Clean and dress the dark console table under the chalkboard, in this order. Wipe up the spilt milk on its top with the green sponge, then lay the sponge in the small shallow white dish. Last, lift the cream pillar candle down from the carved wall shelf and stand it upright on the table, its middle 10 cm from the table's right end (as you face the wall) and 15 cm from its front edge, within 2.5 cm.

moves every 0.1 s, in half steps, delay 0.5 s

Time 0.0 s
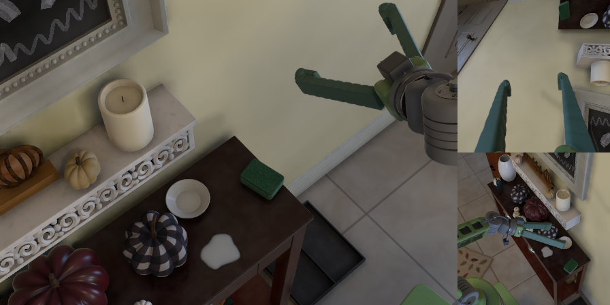C559 R545689413478556580421538452140e637606297

hold
R498504501499502503500
R499512503494506507500
R498524505490510512500
R496536506484514519500
R494544507481518522500
R492546507481520522500
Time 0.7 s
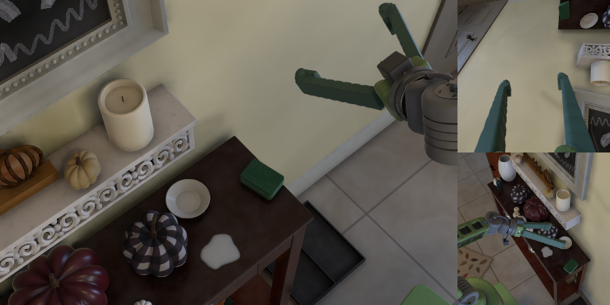C559 R545690413478556580420537452140e637606297

R492550507479520523500
R492550507479520523500
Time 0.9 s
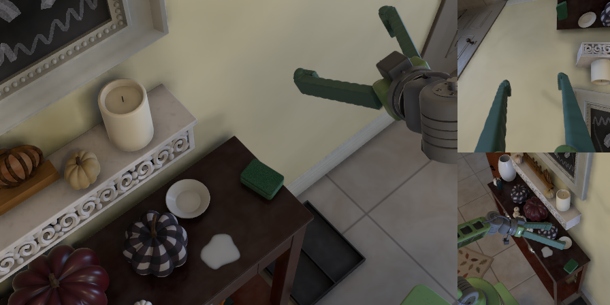C559 R545692413479558579417532454140e635606298

R494550507481520522500
R492552507481520522500
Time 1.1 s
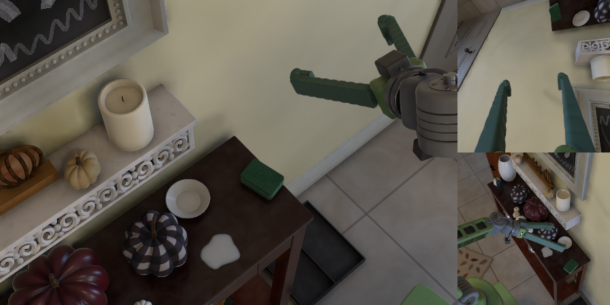C559 R544697414479561576412521458140e632606299

R492554507480520525500
R490552508480522525500
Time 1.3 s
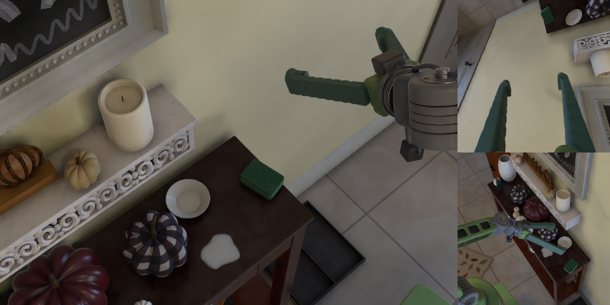C559 R543702415479565573407510464140e629605302

R492554507481522522500
R490554508481522522470
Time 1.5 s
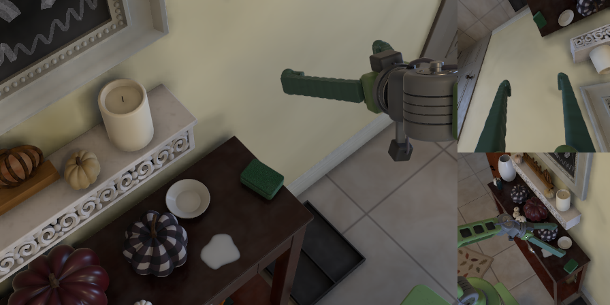C559 R542708416479569569404500471140e625605304

R492554507481522522500
R492554507481522522500
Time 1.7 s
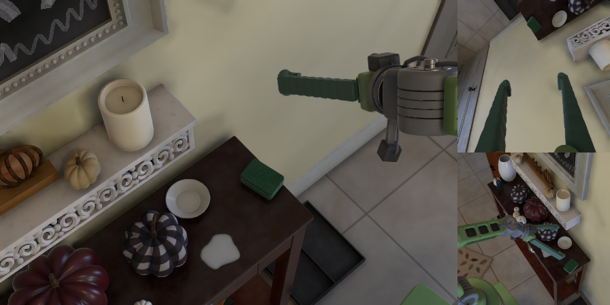C559 R541714416477572566403489479140e622605307

R490556506481522522500
R490556506481522522500
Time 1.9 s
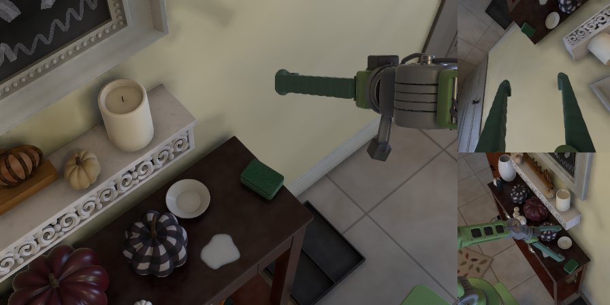C559 R540720417476575562403479489140e618605310

R492554507481522522500
R492554507483524522500
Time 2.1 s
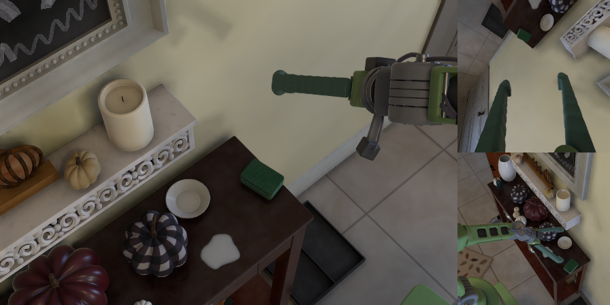C559 R539726418475577559405470499140e615605314

R490554508483524522500
R490554506481522522500
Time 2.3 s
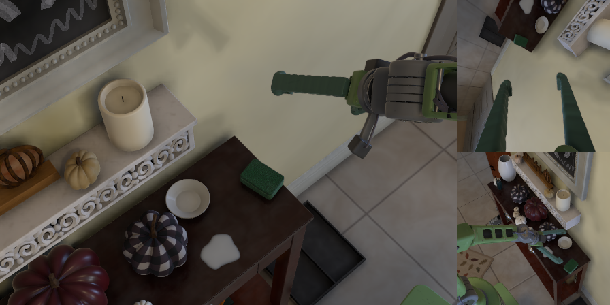C559 R538732419473579555408462509126e611606318

R492552507481524524500
R492552507483524522500
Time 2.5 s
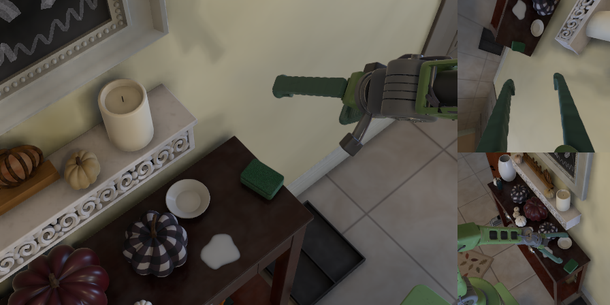C559 R537738420471581551413455520110e608607323

R490552506483524522500
R488552507483524522500
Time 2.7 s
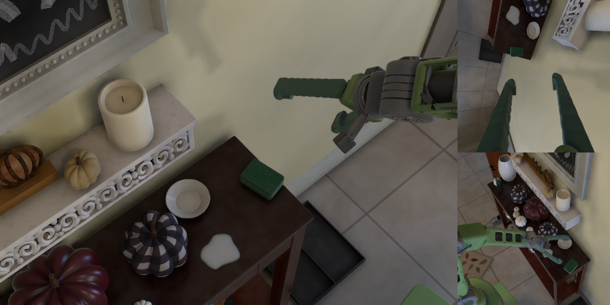C559 R536744421469581549419450531110e605608327

R490552508483524522500
R490550508483522524500
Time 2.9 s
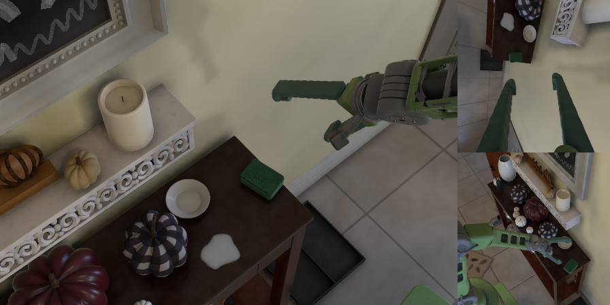C559 R535750421466582546427446542110e602610332

R490550506483524524500
R492550507483524522500
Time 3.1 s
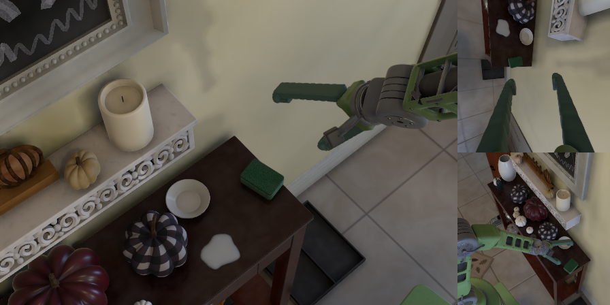C559 R534756422463582544436443552110e599612338

R490550508483524522500
R490550508483524522500
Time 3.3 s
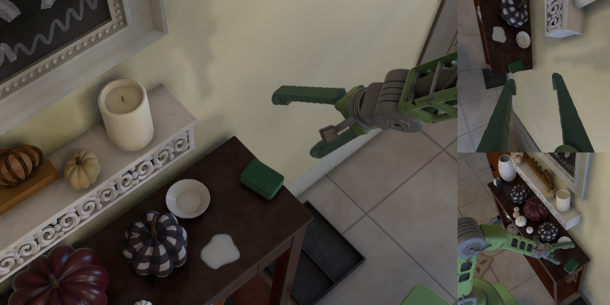C559 R533761423460582542446442562110e597614343

R490548506483524522500
R490548506483524524500
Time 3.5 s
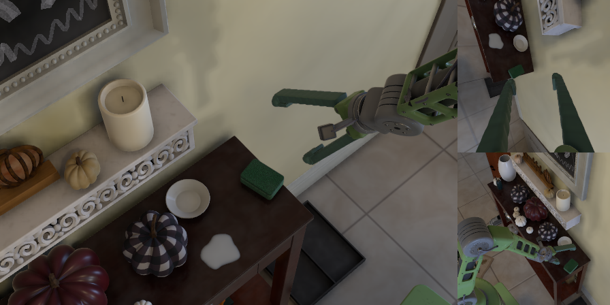C559 R532767424457581541458442570110e594617349

R490548508483526524500
R491548510483526524500
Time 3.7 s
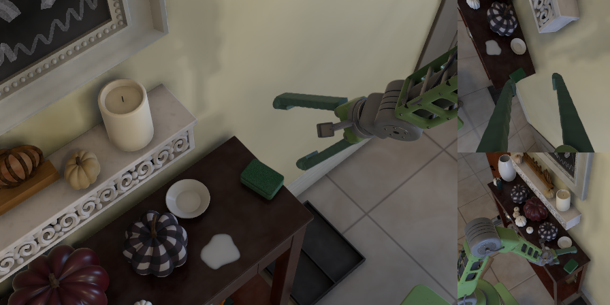C559 R531772425454580539469444577110e592621355

R488548509484524521500
R488548509484524521500
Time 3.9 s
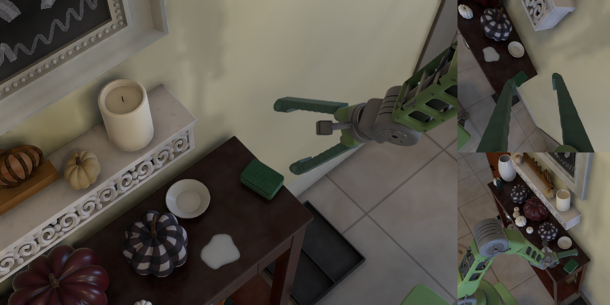C559 R530778426451578538481448583110e590625360

R490548508483524524500
R492550507483524524500
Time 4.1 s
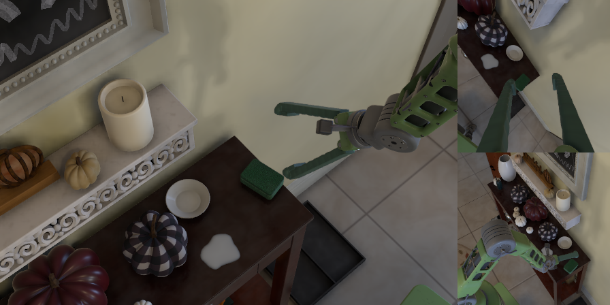C559 R528783426448576538494452588110e588630366

R492550507485526523500
R490550506485526523500
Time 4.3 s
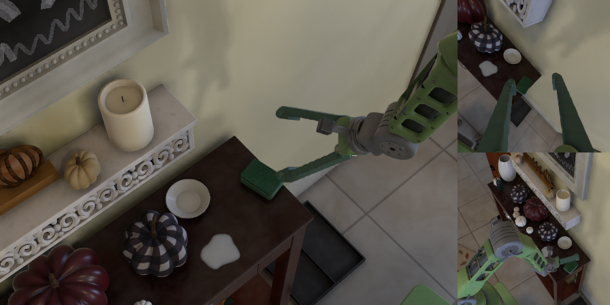C559 R527789428445574539506458590110e586635371

R491550505485524523500
R494552507485524523500
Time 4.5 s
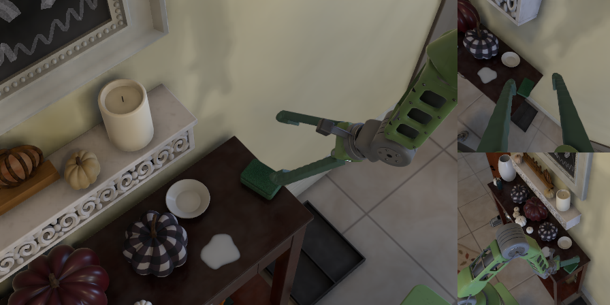C559 R526794428442572539518465592110e584641377

R493550505485524523500
R494550502487522522500
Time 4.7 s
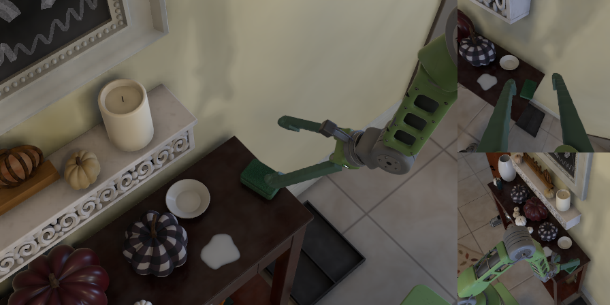C559 R525799429440569541530472591110e582647381

R496540501490518519500
R496528501494514513500
